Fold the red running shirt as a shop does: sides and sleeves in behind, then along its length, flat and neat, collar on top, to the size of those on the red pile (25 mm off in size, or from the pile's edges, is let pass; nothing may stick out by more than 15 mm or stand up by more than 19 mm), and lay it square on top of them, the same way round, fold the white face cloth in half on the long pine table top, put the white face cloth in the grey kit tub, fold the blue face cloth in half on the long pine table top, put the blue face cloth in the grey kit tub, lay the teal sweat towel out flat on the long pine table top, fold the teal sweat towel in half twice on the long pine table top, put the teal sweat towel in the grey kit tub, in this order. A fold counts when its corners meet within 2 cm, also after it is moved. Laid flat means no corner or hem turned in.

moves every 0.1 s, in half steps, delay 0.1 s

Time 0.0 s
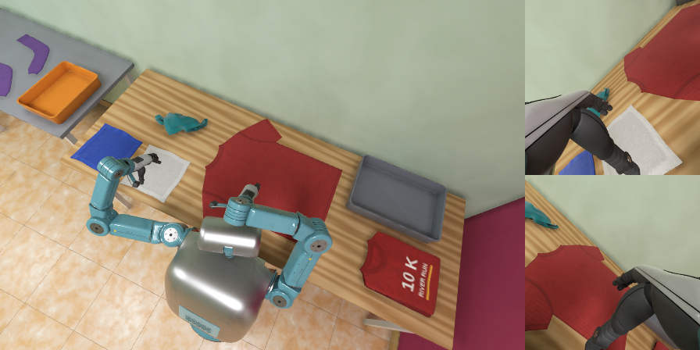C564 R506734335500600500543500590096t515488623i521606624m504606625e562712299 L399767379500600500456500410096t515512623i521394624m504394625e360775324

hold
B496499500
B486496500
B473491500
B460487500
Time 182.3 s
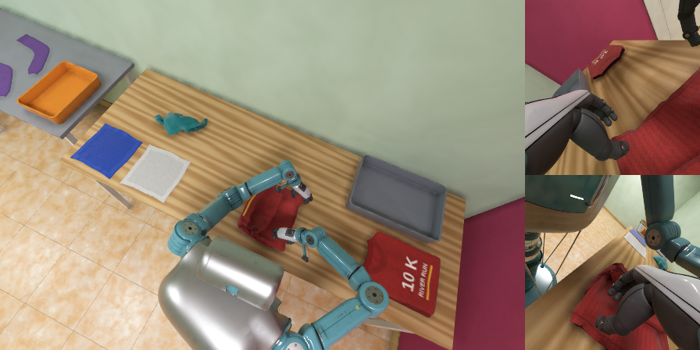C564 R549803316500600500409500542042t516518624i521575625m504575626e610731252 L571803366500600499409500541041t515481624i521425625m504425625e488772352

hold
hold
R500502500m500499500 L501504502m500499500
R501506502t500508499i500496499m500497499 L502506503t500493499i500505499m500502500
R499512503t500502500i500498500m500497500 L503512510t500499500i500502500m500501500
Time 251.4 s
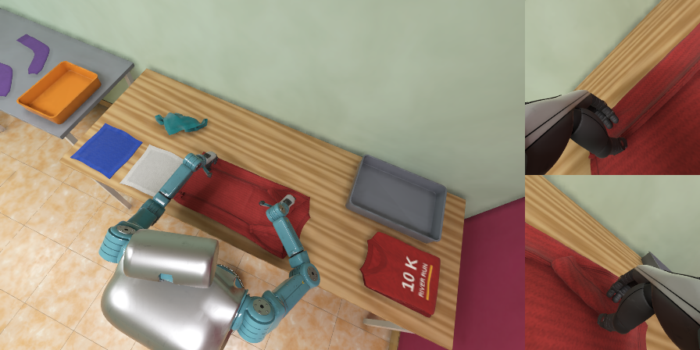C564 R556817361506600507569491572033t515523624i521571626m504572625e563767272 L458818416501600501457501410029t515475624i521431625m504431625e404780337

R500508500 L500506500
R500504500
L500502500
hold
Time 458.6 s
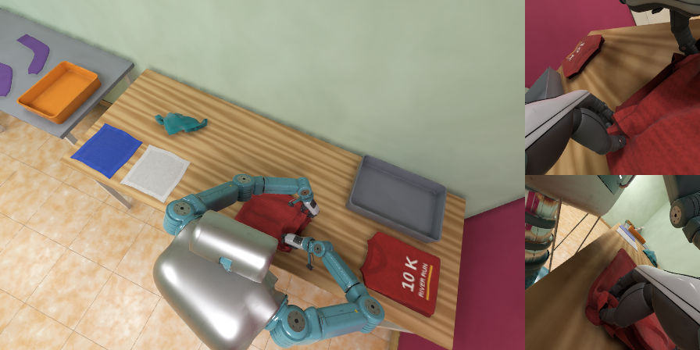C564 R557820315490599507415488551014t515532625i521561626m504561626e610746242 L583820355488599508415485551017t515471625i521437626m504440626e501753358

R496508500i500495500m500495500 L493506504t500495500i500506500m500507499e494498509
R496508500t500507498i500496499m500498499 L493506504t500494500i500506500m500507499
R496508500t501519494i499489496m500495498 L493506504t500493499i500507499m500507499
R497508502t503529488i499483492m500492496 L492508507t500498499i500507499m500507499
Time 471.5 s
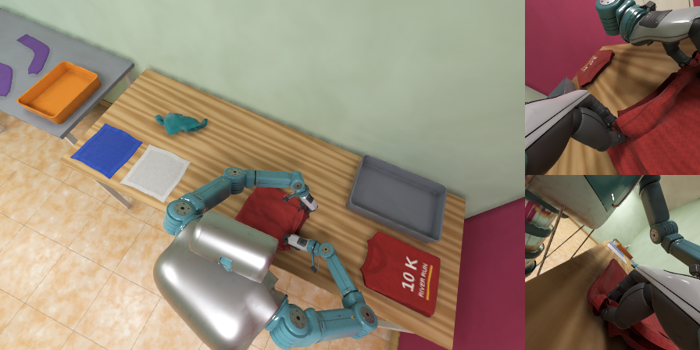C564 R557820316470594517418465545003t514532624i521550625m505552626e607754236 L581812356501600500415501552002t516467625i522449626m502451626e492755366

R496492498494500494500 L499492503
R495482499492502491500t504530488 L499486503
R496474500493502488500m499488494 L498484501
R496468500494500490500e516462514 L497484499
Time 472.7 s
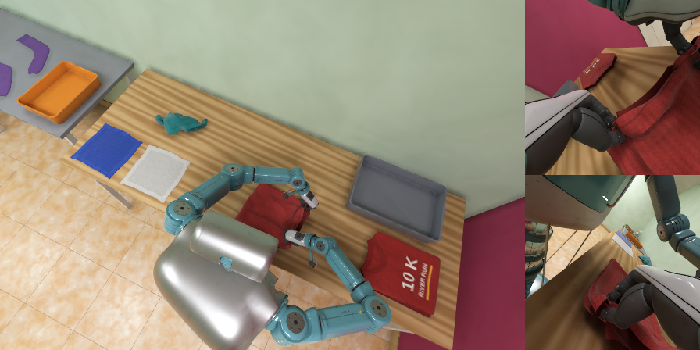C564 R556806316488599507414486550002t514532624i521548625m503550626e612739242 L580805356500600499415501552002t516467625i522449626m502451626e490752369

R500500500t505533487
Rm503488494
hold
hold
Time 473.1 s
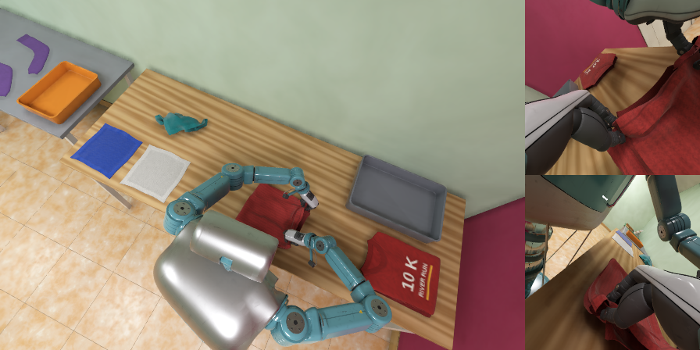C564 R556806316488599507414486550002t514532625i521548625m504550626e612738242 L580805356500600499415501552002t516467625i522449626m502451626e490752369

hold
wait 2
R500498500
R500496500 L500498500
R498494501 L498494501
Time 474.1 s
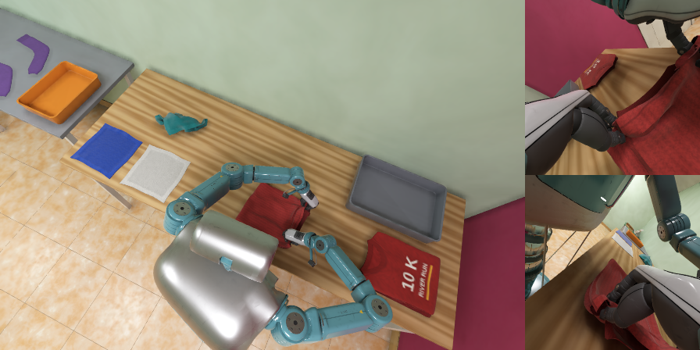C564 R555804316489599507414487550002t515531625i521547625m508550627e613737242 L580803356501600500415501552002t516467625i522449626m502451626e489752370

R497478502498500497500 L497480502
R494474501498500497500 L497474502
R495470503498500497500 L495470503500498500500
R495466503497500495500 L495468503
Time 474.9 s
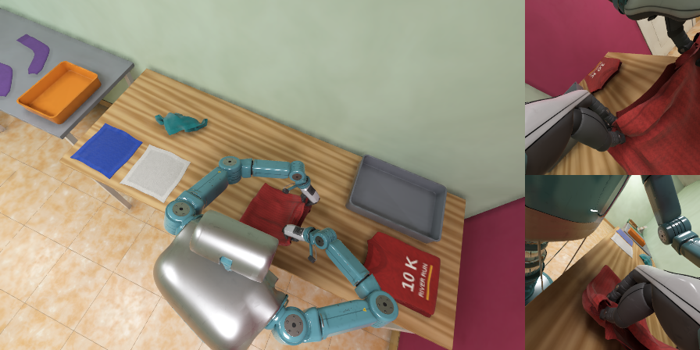C564 R554791317495600503414494550002t515531625i521547625m508550627e614728246 L578791358501600500414501551002t516467625i522449626m502451626e487746374

R497452502497500495500 L498454504500498500500
R497452502497498495500 L498452504
R498452501497498495500 L497452502499498498500
R500450500496498493500 L498450501498498497500
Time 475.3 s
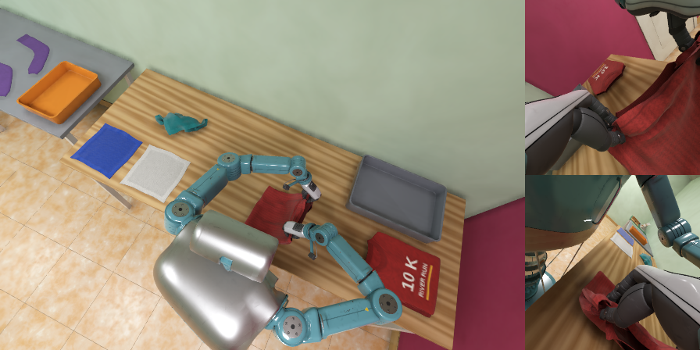C564 R553782317499600501413498550002t515531625i521547625m508550627e614723248 L577781358501600500414501550002t516467625i522449626m502451626e487742376

R501448502496498493500 L499450503497498495500
R501446502495496496500e498462508 L500446504496498493500
R504446502497496495500 L499446505496496493500
R504446502496496493500 L499446505497496495500
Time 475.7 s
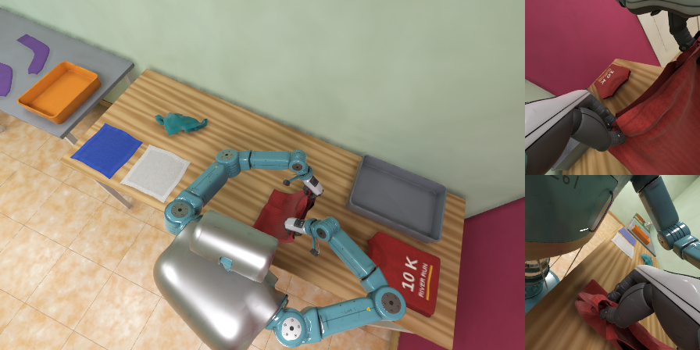C564 R553771317503600498413503548002t515531625i521547625m508550627e613716250 L577770359504600498413505549002t516467625i522449626m502451626e486738378

R505446501496496493500 L500444504497496495500e496472509
R507446503497496495500 L500446504497496495500
R507448503497498495500 L500448504496496493500
R507450503496498493500 L501450506496496493500
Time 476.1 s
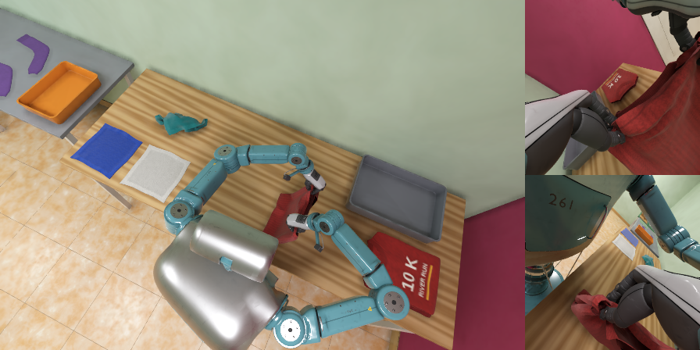C564 R555759318508600496412509546002t515532625i521547625m508550627e612709251 L577759360508600496412509546002t516467625i522449626m502451626e485733380

R508454502496496493500 L503454505496498493500
R511458503497496495500 L503458505499496494500
R511462503497496495500e493474504 L503460505499496494500
R513462502498494492500 L506462506499496494500
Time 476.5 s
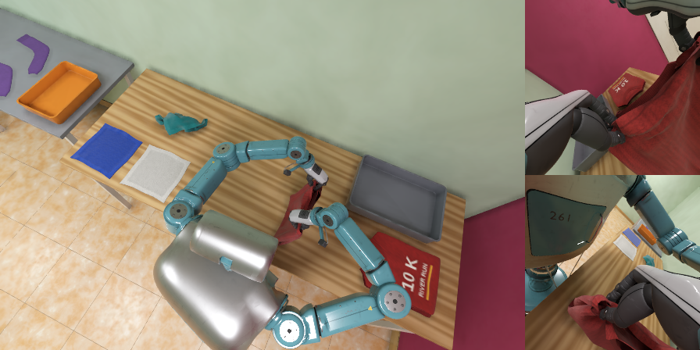C564 R557749318512599494411513544002t515532625i521547625m508550627e611704253 L578749361513599493411515544002t516467625i522449626m502451627e484730380

R513464502498494492500 L508464505496496493500
R517466501497496495500 L512468504496494493500
R523466503497496495500 L515466505499494494500
R524468502498494492500 L516466504499494494500
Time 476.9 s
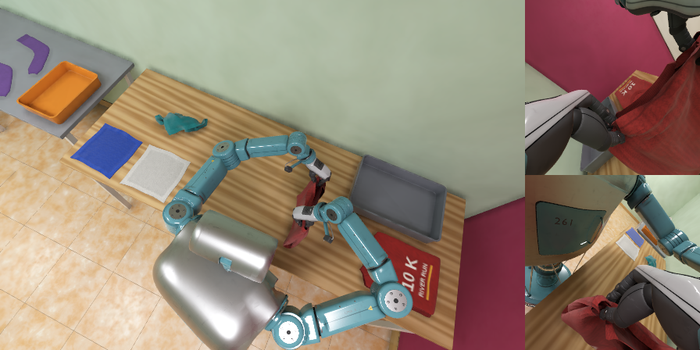C564 R560742318517598493410518540002t515532625i521547625m508550627e609699254 L579741362518598492411520540002t515467625i522449626m502451627e485727380

R523468500498494492500 L516466504498494492500
R526470501498494492500 L519468505498494492500
R531470500497494495500 L523470503499496494500
R533470501497496495500 L525472503499496494500
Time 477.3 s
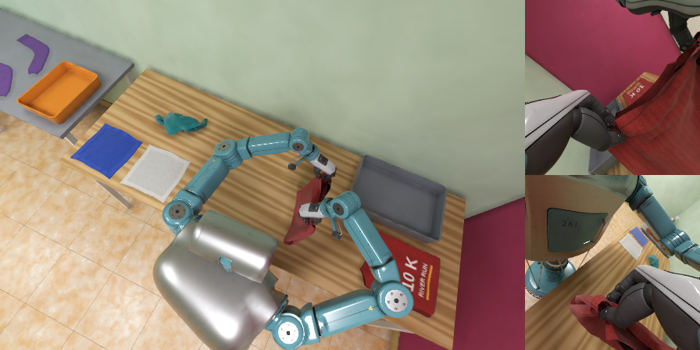C564 R564736319521597492410523537002t515532625i521547625m508550627e608696255 L583735363523597491410524537002t515467625i522449626m502450627e487724379

R533472501498496492500 L525474503498494492500
R533476501498496492500 L525476503496494493500
R533480501499496494500e495486499 L525480503497494495500
R531482500497496495500 L524482502500496496500
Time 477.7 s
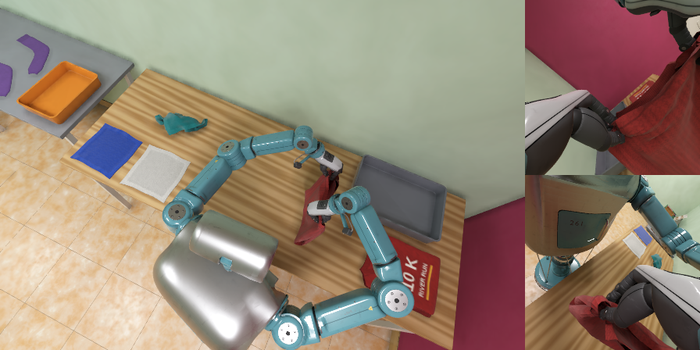C564 R572729319527596491410528533002t515532625i521547625m508550627e608694255 L589729363528596490410529532002t515467625i522449626m502450627e490721377

R529484498497496495500 L523484503500496496500
R525486499500496496500 L520484502499496494500
R523490500500496496500 L517490501
R521492499 L517492501498498497500
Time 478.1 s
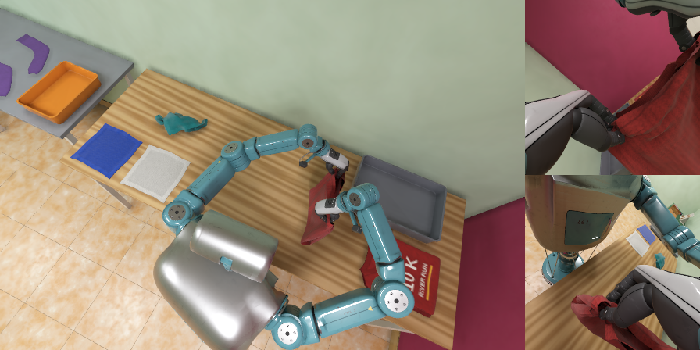C564 R579726319530595490410532530002t515532625i521547625m508550627e607692255 L594725364531595490410533530002t515467625i522449626m502450627e494719375

R517494501498498497500 L514494501498498497500
R514494501 L510494501
R510496501 L508494502501498497500
R507496500
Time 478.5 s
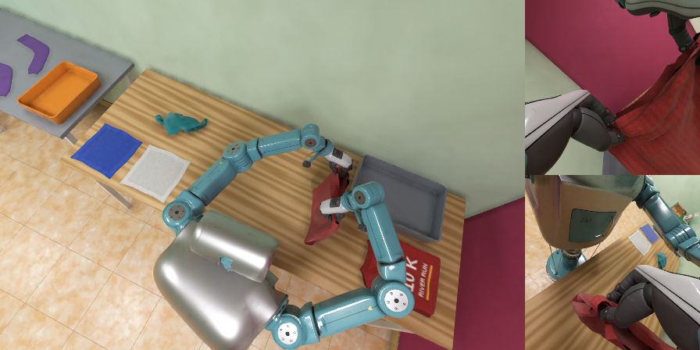C564 R583724319532594490410534528002t515532625i521547625m508550627e607692255 L597724364533594489411535528002t515467625i522449626m502450627e496718373

L504498500
R502500499499498498500
R500500500 L500500500
hold
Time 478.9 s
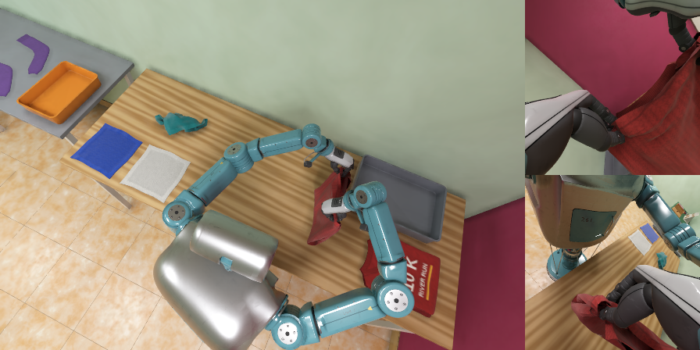C564 R584724319533594490410534527002t515532625i521547625m508550627e607692255 L598723364534594490411535528002t515467625i522449626m502450627e497718373

hold
hold
hold
hold
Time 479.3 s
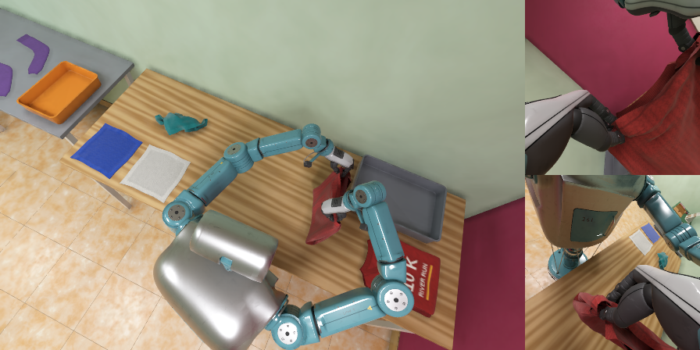C564 R584724319533594490410535527002t515532625i521547625m508550627e606692256 L598724364534594490411535528002t515467625i522449626m502450627e497718373

hold
hold
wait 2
B500499500
B502494499
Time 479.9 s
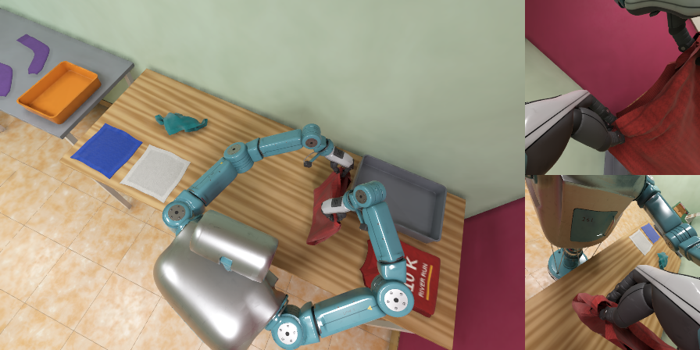C564 R584724319533594490410535527002t515532625i521547625m508550627e606692256 L598724364534594490411535528002t515467625i522449626m502450627e497718373

B505487498
B508480498
B510473497
B512466496
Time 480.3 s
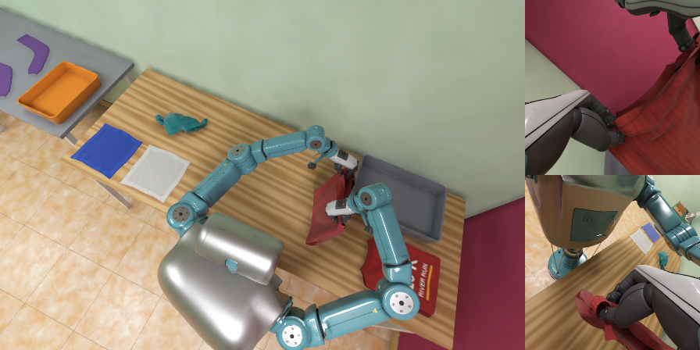C564 R589724316533594490410535527002t515532625i521547625m508550627e611692253 L603723362534593490411535528002t515467625i522449626m502450627e502718371

B515460495
B517455494
B519450494
B520445494
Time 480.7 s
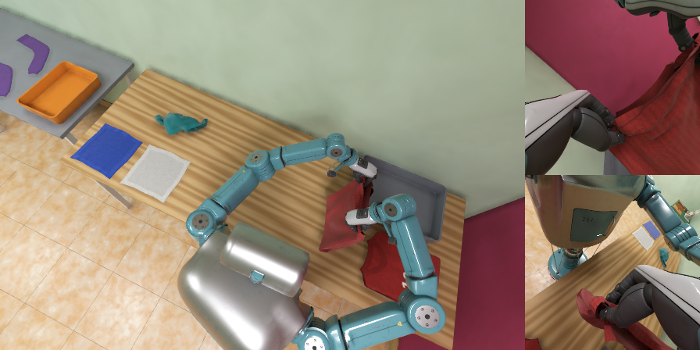C564 R604724310533594489411535528002t515532625i521547625m508550627e628692245 L618723355534593489411535529002t515467625i522449626m502450627e520718364

B521441493
B522438492
B523436492
B524434492
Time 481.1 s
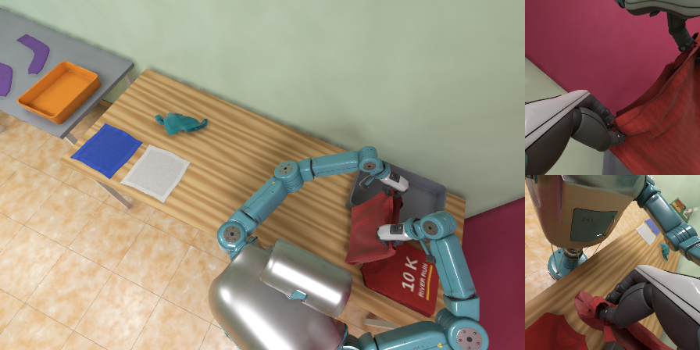C564 R629724297533594489411535530002t515532625i521547625m508550627e653692232 L645724343534594489412535531002t515467625i522449626m502450627e548718353

B525434492
B525434492
B524434492
B523435492
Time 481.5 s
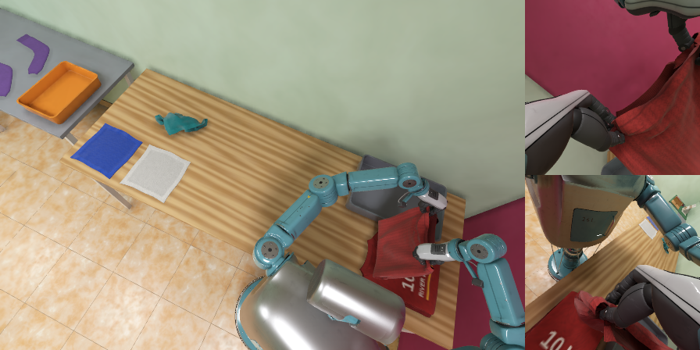C564 R662724281532594488412534533002t515532625i521547625m508550627e681692216 L679724325533594488413535533002t515467625i522449626m502450627e579718341

B522438492
B522441493
B521445493
B519449494
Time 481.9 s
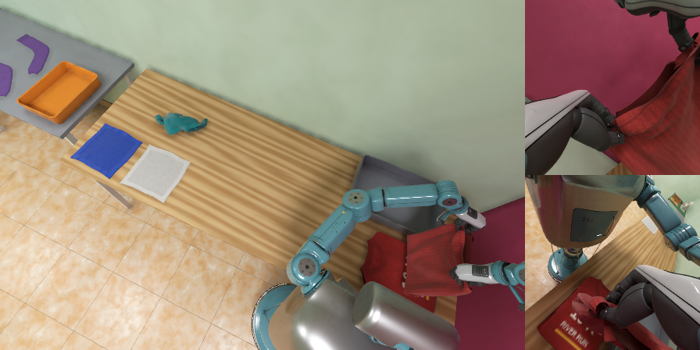C564 R687724267532594487413534535002t515532625i521547625m508550627e707692201 L705724311533594487413535535002t515467625i522449626m502450627e608718327

B516454494
B514460495
B513466496
B511472497
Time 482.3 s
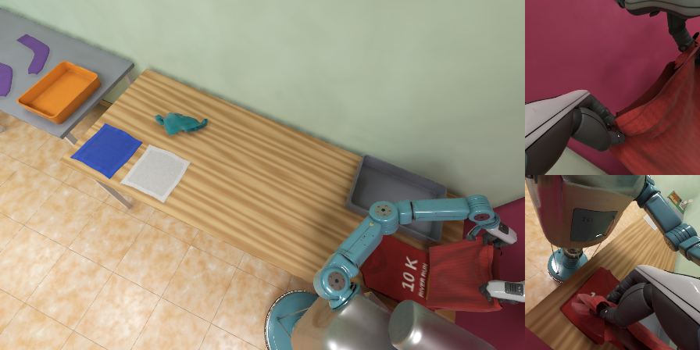C564 R709724255532594486413534536002t515532625i521547625m508550627e726692189 L727724299532594487414535537002t515467625i522449626m502450627e629718317

B508479497
B505486498
B502493499
hold
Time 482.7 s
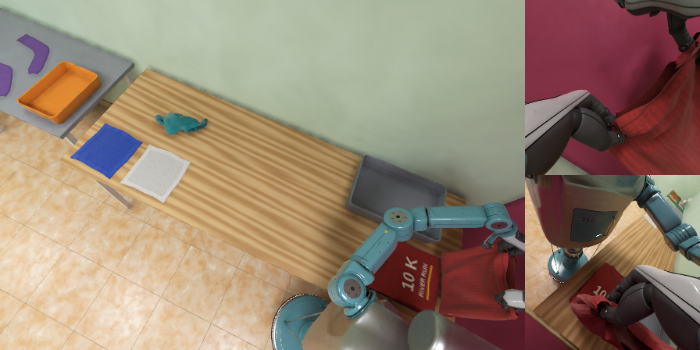C564 R720724248531594486414534537002t515532625i521547625m508550627e735692183 L739724292532594486414535538002t515467625i522449626m502450627e640718312

hold
hold
hold
hold
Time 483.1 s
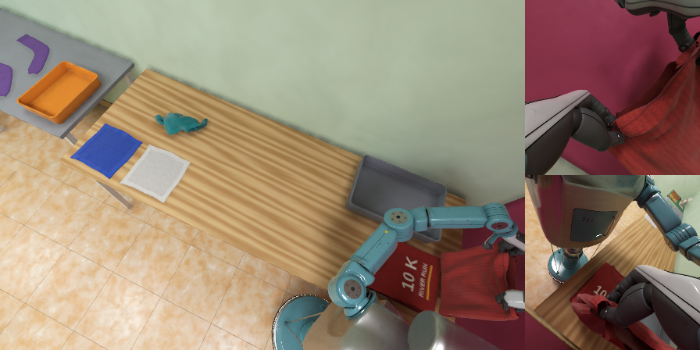C564 R720724248532594486414535537002t515532625i521547625m508550627e735692183 L739724292533594486414535538002t515467625i522449626m502450627e640718312

hold
hold
hold
hold
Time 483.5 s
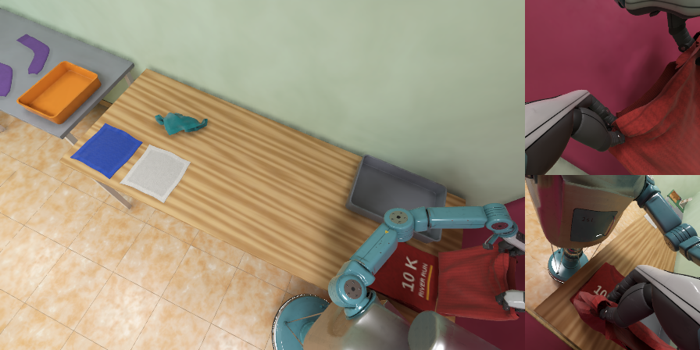C564 R720724248532594486414535537002t515532625i521547625m508550627e735692183 L739724292533594486414535538002t515467625i522449626m502450627e640718312

hold
hold
hold
hold
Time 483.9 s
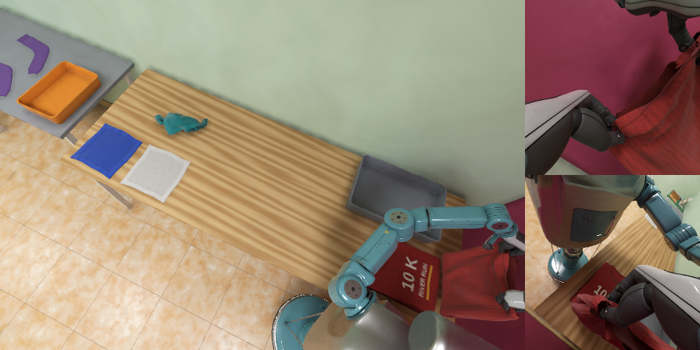C564 R720724248532594486414535537002t515532625i521547625m508550627e735692183 L739724292533594486414535538002t515467625i522449626m502450627e640718312

hold
hold
hold
hold
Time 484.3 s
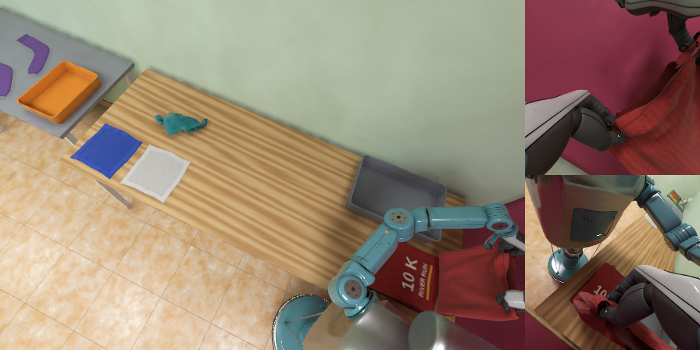C564 R720724248532594486414535537002t515532625i521547625m508550627e735692183 L739724292533594486414535538002t515467625i522449626m502450627e640718312

hold
hold
hold
hold
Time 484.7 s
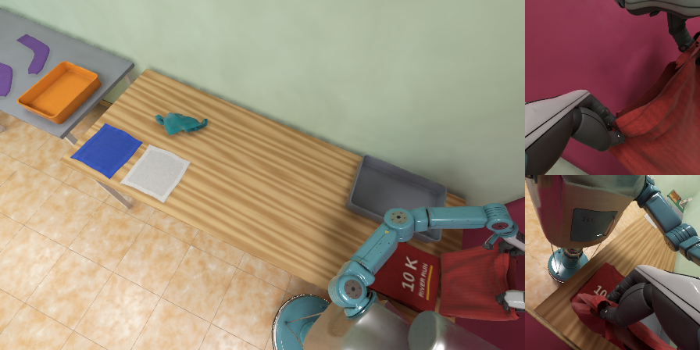C564 R720724248532594486414535537002t515532625i521547625m508550627e735692183 L739724292533594486414535538002t515467625i522449626m502450627e640718312

hold
hold
hold
hold
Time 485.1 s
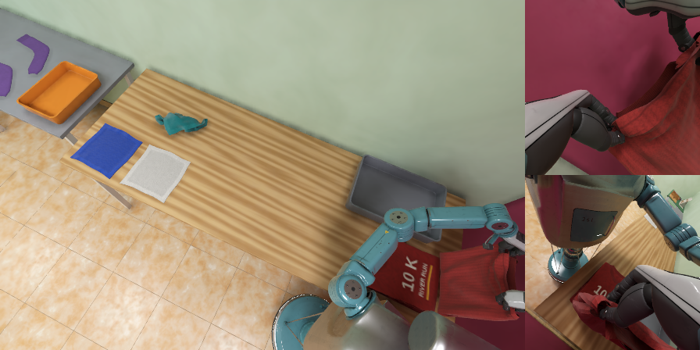C564 R720724248532594486414535537002t515532625i521547625m508550627e735692183 L739724292533594486414535538002t515467625i522449626m502450627e640718312

R502500499 L502500499
R504502500 L506502499
R509502499499502498500 L514502496499502498500
R512504497498504497500 L520504495498504497500
R517506497497504495500 L526508493497504495500
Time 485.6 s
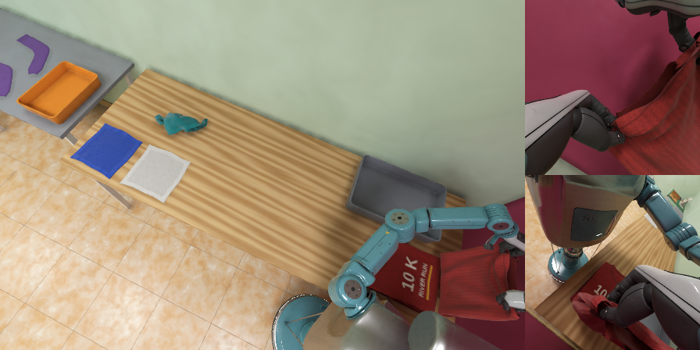C564 R721724248532594486414535537002t515532625i521547625m508550627e736692183 L740724291533594486415535538002t515467625i522449626m502450627e641718311

R521510496498504492500 L530510491497504495500
R523512495498506492500 L533512492498504492500
R523514495496506493500 L533516492498504492500
R521516496496506493500 L530520491496506493500
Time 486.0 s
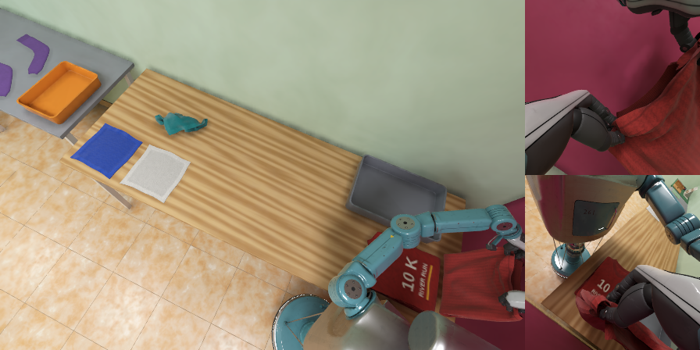C564 R726726247536592483417540540002t515532625i521547625m508550627e736693182 L747726290536592483418540540002t515467625i522449626m502450627e645718306

R517518497498506492500 L525520492496506493500e518496480
R512520497498506492500 L519520496496506493500e504500488
R506520499498506492500 L512520500498504492500e507506496
R504522500 L506522499e504512500
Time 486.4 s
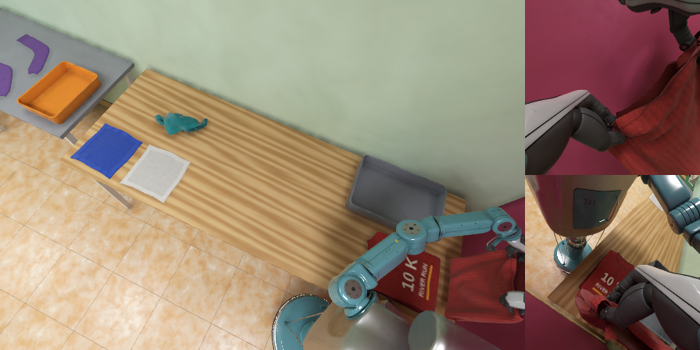C564 R730730246539589479421545542002t515531625i521547625m508550627e736694181 L752730288539589478421545542002t515467625i522449626m502450627e649718301

R502524499 L503526498e498514504
R502528499 L503528498e496510505
R502530499 L502528499e497508507
R502532499 L500532500e498508508
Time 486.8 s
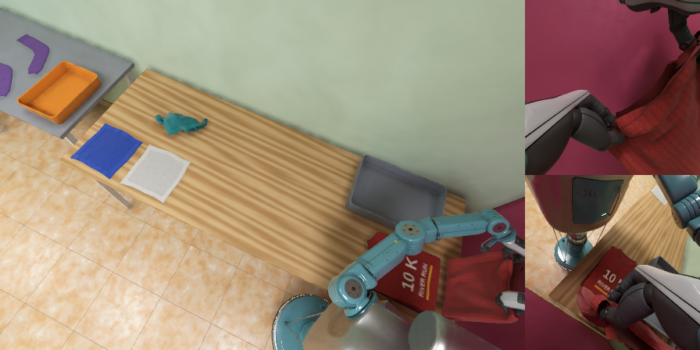C564 R730735246541588478423547543002t515531625i521547625m508550627e737695181 L754735287541588478423547543002t515467625i522449626m502450627e648721302

R502534499 L500534500e497512507
R502534499 L502534499e498514504
R500534500 L502532499e498516501
R500528500 L500528500e499514503
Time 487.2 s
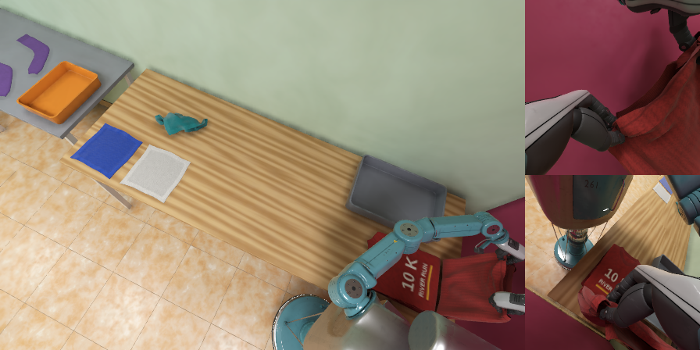C564 R731741246541588478423547543002t515531625i521547625m508550627e738699180 L754741288541588478423547543002t515467625i522449626m502450627e647723303

R500522500 L498522501
R500514500 L500516500
R500508500 L500510500
R500504500
